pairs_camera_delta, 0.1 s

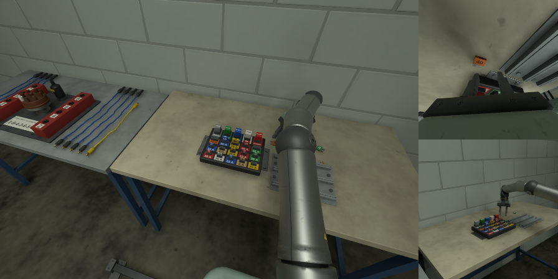R 322 1 895, -41 72 57, 28 69 -67, 41. Base. Camera 688, 0 -70 -71

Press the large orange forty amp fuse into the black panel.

position x=+4 y=-6 z=+9 rotation rx=-0.9 ry=+7.0 rz=+17.3 | base forward=+0 left=+0 turn_left=+0.0
